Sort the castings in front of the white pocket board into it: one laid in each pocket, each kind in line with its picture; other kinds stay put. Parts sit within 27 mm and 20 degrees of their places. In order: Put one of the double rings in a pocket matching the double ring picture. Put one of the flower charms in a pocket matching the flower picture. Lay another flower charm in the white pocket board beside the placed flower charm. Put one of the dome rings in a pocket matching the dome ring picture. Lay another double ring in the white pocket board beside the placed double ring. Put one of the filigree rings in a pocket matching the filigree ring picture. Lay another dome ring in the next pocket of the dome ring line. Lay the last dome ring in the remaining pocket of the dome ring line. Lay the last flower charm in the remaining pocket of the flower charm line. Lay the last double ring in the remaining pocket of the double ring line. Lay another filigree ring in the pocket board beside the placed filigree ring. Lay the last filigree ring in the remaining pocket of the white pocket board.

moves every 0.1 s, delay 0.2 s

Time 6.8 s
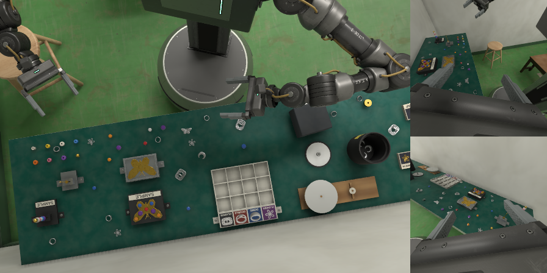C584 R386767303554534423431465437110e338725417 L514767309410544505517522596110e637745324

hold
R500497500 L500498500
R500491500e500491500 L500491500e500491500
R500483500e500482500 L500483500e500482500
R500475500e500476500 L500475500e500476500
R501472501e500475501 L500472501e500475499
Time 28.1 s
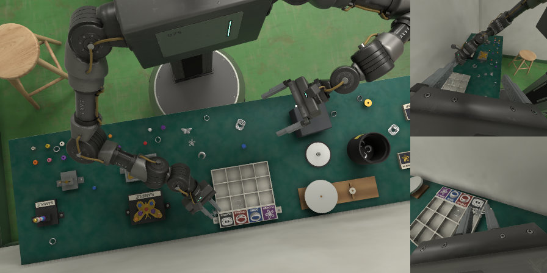C584 R513815215557558442429500430026e407771273 L546745292418544463470522593110e647723362

R558500515500494500500
R558502515500494500500
R557506514500494500500
R554511513500495500500
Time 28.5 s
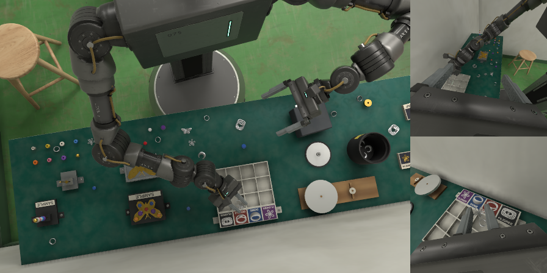C584 R537815221562559448436500423026e426772270 L546745292418544463470522593110e647723362

R545518512500496500500
R533524509500497500500
R517527504500498499500
R505526502
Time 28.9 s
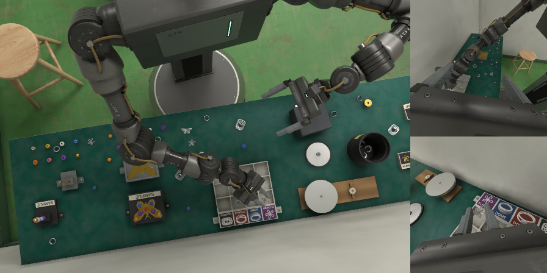C584 R557820226565559452441500419026e446771272 L546745292418544463470522593110e647723362

R499521500
R498515500
hold
hold
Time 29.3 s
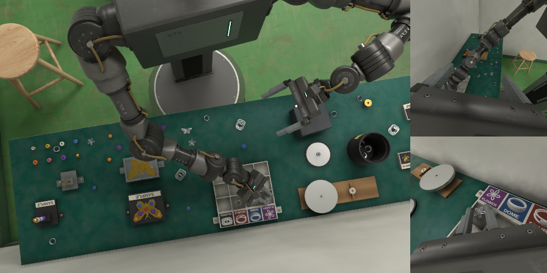C584 R560830226567558453442500418026e454772275 L546745292418544463470522593110e647723362

R500500500
hold
hold
R500500500500500500510
R500500500500500500504
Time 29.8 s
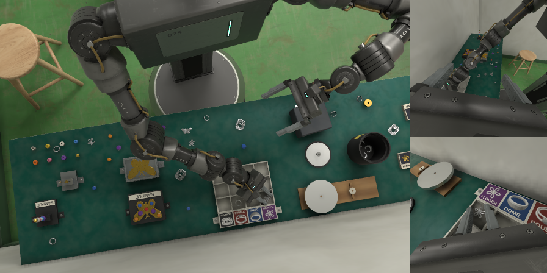C584 R560831226566558453442500418026e454773276 L546745292418544463470522593110e647723362

hold
R500500500
R500495500
R500487500
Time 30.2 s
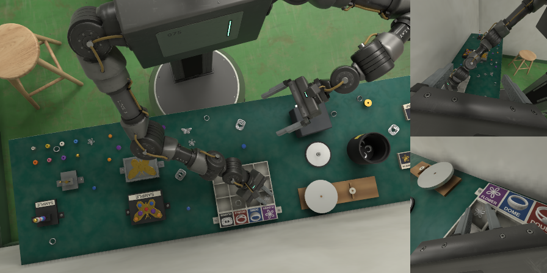C584 R560831226566558453442500418030e454773276 L546745292418544463470522593110e647723362

R496477500
R490470500500501501500
R477469500500502501500e470500492
R462474500501503501500
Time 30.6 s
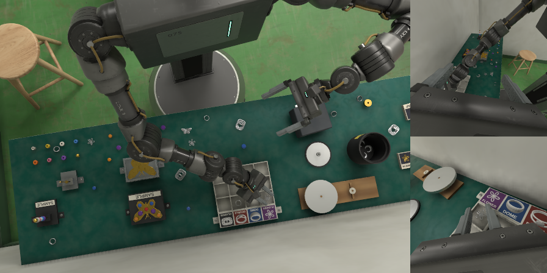C584 R559825227566558453442500419030e452772274 L547745292418544463470522593110e647723362

R448483501501504501500
R442489501501504501500
R440495502501504501500
R439498501501505501500
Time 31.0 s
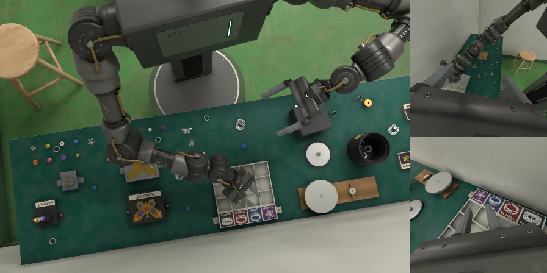C584 R543815227563560450438500421030e436772271 L546745292418544463470522593110e647723362

R439501502501506501500
R439501502501506501500
R440502503501506501500e449496513
R439502503502506501500e450494515
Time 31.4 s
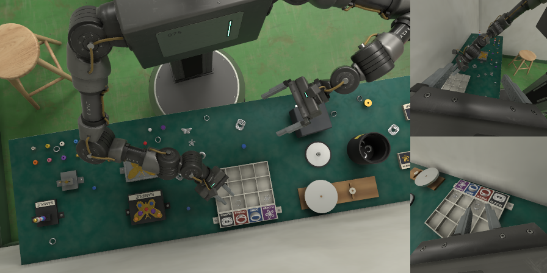C584 R519814228558561447433500426030e414772273 L546745292418544463470522593110e647723362

R440502505502506502500
R440502507501506502500
R442502510501506501500
R443501512502507501500
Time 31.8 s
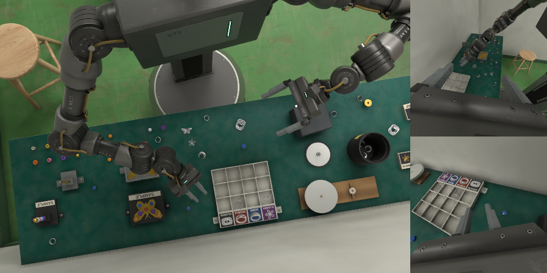C584 R494815230553564443427500432030e393769279 L546745292418544463470522593110e647723362

R443501514502507501500
R443501517501507502500
R443502520501506502500
R445501522502506501500
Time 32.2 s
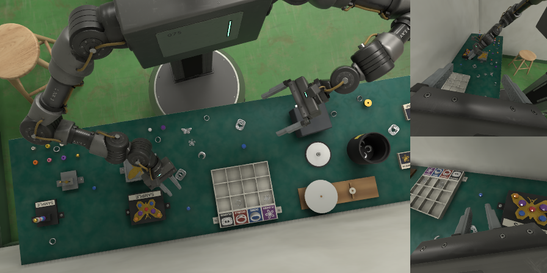C584 R470815235546566440421501439030e374763287 L546745292418544463470522593110e647723362

R446501525502507501500
R448501527501507501500
R449502529501507501500
R449502531502507501500
